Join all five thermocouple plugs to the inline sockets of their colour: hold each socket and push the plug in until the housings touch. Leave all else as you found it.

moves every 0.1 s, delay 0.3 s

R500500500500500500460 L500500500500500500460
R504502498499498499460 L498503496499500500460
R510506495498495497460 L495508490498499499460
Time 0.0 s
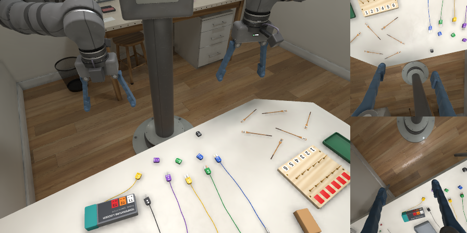C546 R449611366500600500599500514124e378555410 L552598386500600500401500486124e608547446

R520512490496490494460 L491517478496498499500
R530518485494486491460 L486525467494496498460
R539523481492481489460 L482533458492495497460
R545526479490479488460 L479537452491495497460
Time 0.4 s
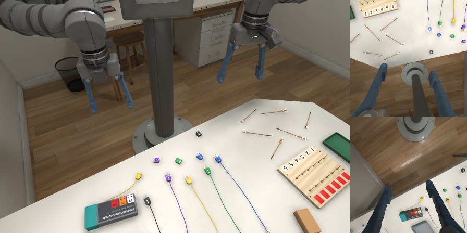C546 R451612365502600499598498517084e379556410 L551600384501600499401500485103e607548446

R547527477488478487460 L478539449490495497460
R548528477486477487463 L478540448489495497460
R548528477484477488500 L478540448489494497460
R548528477483478488500 L477540448489494498471
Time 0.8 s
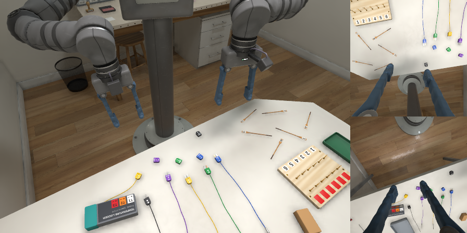C546 R465620358516598492591489540049e384566410 L545611369504600491402502480084e598555438

R548527476482479489500 L477539448489495498500
R548527476482479489500 L477539448488495498500
R546526477481480490500 L479538451488495498500
R543524479482483491500 L481535454489495498500
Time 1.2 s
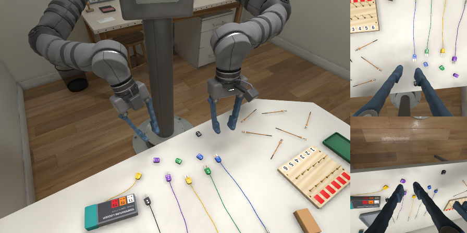C546 R481630350533593482574486565026e393579412 L537625351508598481404502473026e584565431

R535520483484486493500 L484529462491497498500
R526515487487490495500 L487521471492498499500
R516509492491494497500 L492513482
hold
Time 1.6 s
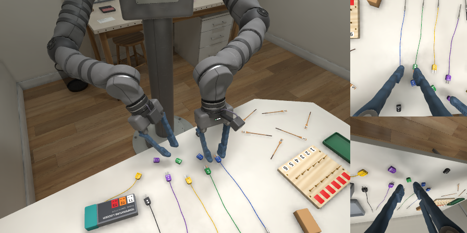C546 R497639342548583474555494583026e402589414 L529639334512595470406501466026e567571425

hold
hold
hold
R500508500 L500507500
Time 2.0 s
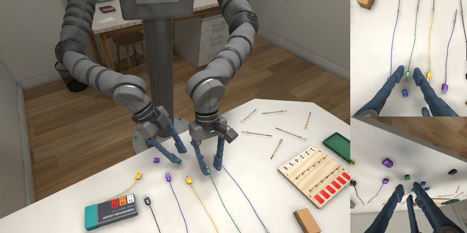C546 R503642340553579470549500587026e407593416 L527643328513593465406500465026e558573423

R500514501 L500514500
R500518501 L500517500
R500515500 L500515499
R500511500 L500511500
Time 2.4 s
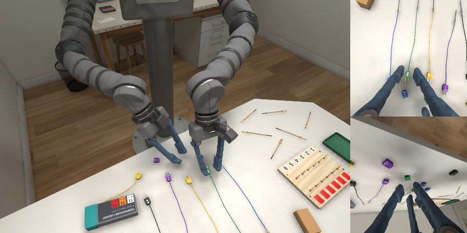C546 R503644340553579470549500587026e406593416 L527644328513593465406500465026e558574423

R500508500 L500509500
hold
hold
R500503500
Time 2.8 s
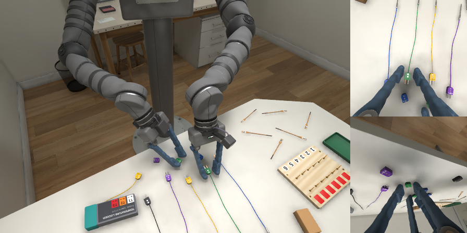C546 R503649340553579470549500587026e407595417 L526649328513593465406500465026e556576424

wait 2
R500503500500500500490 L501503500500500500490
R500503500500500500490 L501503500500500500490
R500503500500500500490 L501503500500500500490
hold
R499502500500500500492
R500502500500500500492
R500502500500500500492
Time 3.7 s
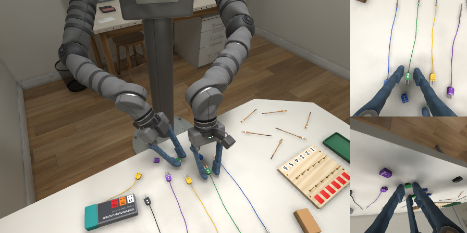C546 R503649340554579470549500587016e408596417 L526650328513593465406500465026e556576424

L500502500500499499484
hold
hold
hold
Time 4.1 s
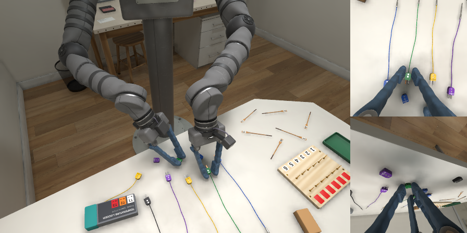C546 R503649340554578470549500587015e407596417 L526650328513593465406500465016e556576424

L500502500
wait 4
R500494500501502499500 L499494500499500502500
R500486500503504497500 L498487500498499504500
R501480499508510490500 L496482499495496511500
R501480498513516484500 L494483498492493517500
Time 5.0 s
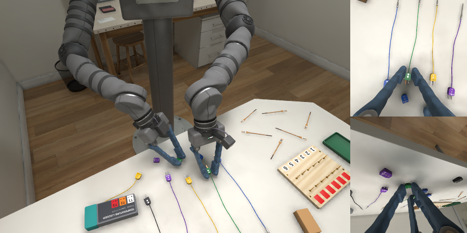C546 R503649340554578470549500587015e407596417 L527650328513593465406500465014e556576424

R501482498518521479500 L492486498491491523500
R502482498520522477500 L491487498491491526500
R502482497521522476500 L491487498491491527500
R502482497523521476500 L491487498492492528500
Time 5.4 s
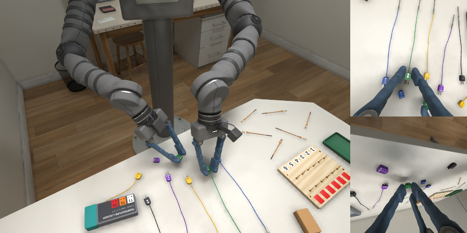C546 R503643339560574470560484579015e405596418 L525645328503591459410485460015e563577426

R501482497524520476500 L490487498493492528500
R501482498525519476500 L491486498494493529500
R501483498526518476500 L490486498495493529500
R502483498527517476500 L491486498496494530500e514515518
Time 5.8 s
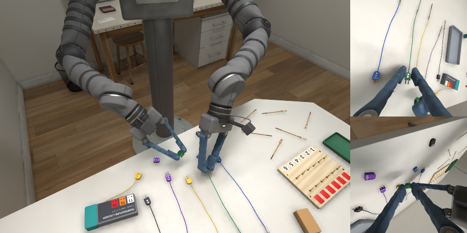C546 R504636339572563471568447551015e403599421 L521640327479584449425453454014e574582432

R502482497528515477500 L491487498498495530500
R502482497528514477500 L491487498499495530500
R502482498529513477500 L491487498500496529500
R501483498529511478500 L491487498500497529500
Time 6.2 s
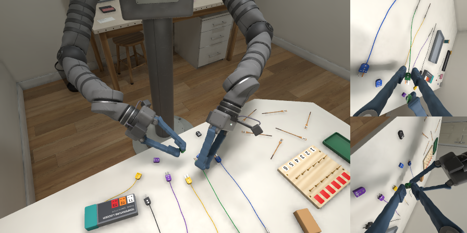C546 R504630338582550472555418515015e402602423 L518635326456569443451428451014e580588439

R502483498528509479500 L491488498501498527500
R502486498526507481500 L493489499501499525500
R502489498522506484500 L493490500502500521500
R502492496518504487500 L494492500501500517500
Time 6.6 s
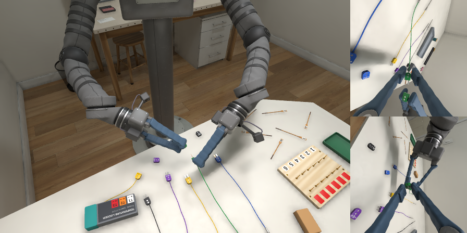C546 R505624337590536474530408476015e402604425 L515630326437550441481416449014e581594444

R502496494512503491500 L495494501501501512500
R503500492507501495500 L497496502501501507500
R503502494503501498500 L499497502
L499499501500500501500
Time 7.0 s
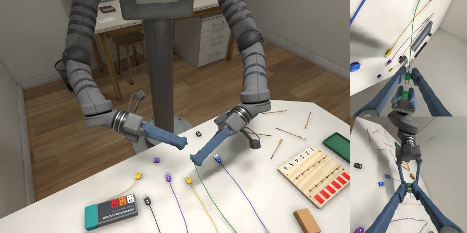C546 R506620336594524476510414451015e404605425 L512627325427534441503415447014e576599446

hold
hold
hold
hold
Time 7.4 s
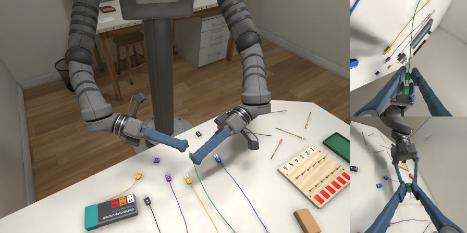C546 R506620334594523476507416447015e407604424 L512626326425531442506416447014e575600446

hold
hold
hold
hold
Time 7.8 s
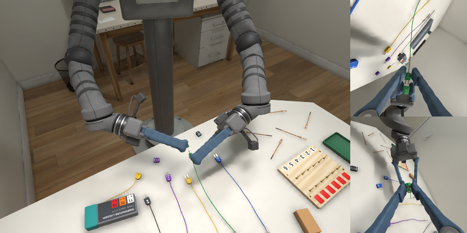C546 R506620334594523476507416447015e407604424 L512626326425531442506416447014e575600446

hold
hold
hold
hold
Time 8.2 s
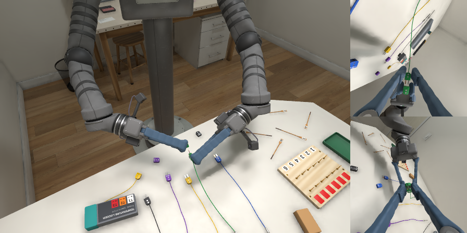C546 R506620334594523476507416447015e407604424 L512626326425531442506416447014e575600446

hold
L500499501
L499498502
L499498502499500501500
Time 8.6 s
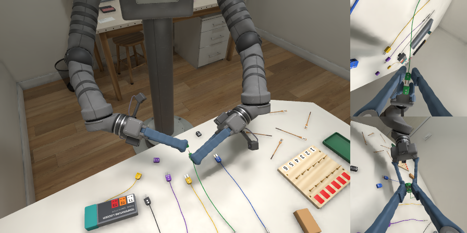C546 R506620334594523476507416447015e407604424 L512626326425531442506416447014e575600446

L499498502
L499498503
L498497503500500500500
L499498504
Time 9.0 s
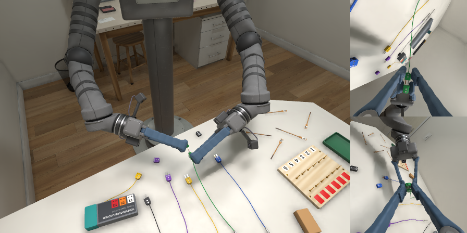C546 R506620334594523476507415447015e407604424 L511626327425530442507415447014e576600446

L499498504
hold
hold
hold
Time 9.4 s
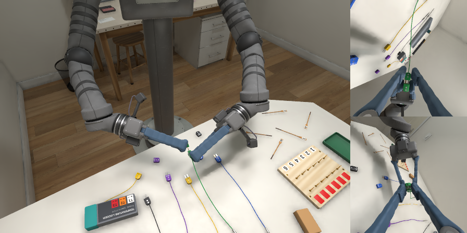C546 R506620334594523476507415447015e407604424 L511625327425530441507415447014e576601447

hold
L499499501
R500502498 L498498503
R500503497 L497497504
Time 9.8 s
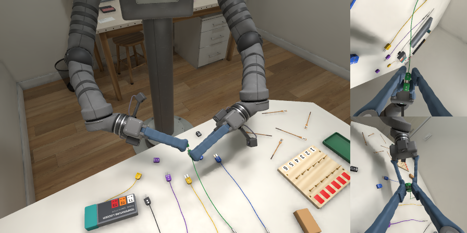C546 R506620334594523476507415447015e407604424 L511625328425530441507415447014e577601448

R500503496 L496496505
L495495505
R501503497 L494495506
L494495507
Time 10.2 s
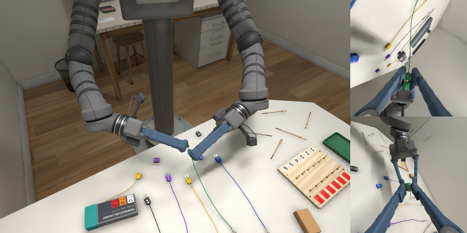C546 R506620334594522476507415447015e407604424 L511624328425531441507415447014e577601448

hold
hold
R502501499 L497498502
R502500500 L497499501
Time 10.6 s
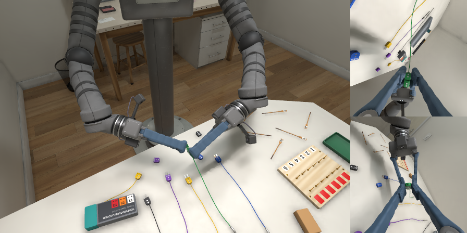C546 R506621333594522476507415447015e407604424 L510623330425531441507415447014e579601449

hold
L498500500
hold
hold
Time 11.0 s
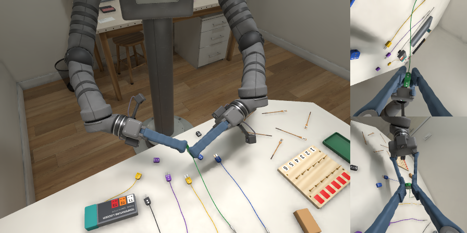C546 R506621334594523476507415447015e407604424 L510623330425530441507415447014e579601449

hold
R502499501
R501498502 L499500501
hold
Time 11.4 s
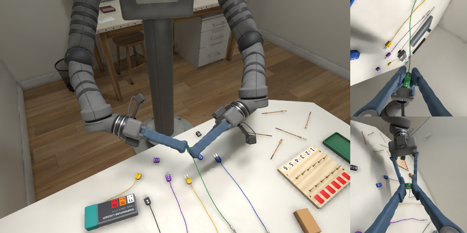C546 R506621334594523476507415447015e407604424 L510623330425530441507415447014e578601449

R502499502
hold
hold
L499501499500500499512
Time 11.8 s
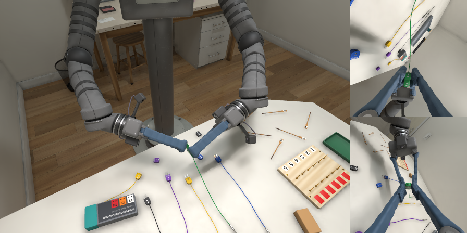C546 R506620334594523475507415447015e407604424 L510623330425530442507415447014e579601449

hold
hold
L499501499500500500500
hold
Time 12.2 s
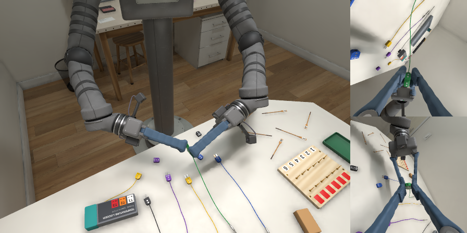C546 R506620334594523475507415447015e407604424 L510623330425530442507415447014e579601449

hold
R499501500498499502500 L504501500
R499504501493499505500 L512503499
R499508502486498510500 L518505498501500498500
